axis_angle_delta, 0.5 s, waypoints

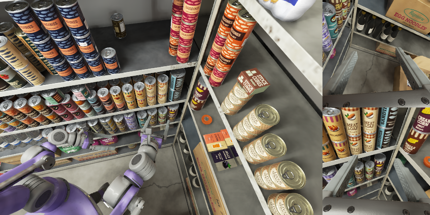R 542 2 148, 78 46 -41, 51 -86 1, 76. L 326 141 -7, 61 -48 -62, -27 -87 41, 80. Camera 332 -203 793, 36 33 -87, 70 -71 2

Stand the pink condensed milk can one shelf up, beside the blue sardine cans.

right position: -13.0 14.6 5.7; rotation: 0.00 0.04 1.00 20.3
left position: -0.1 0.0 -0.1; rotation: 0.58 0.80 -0.18 0.2
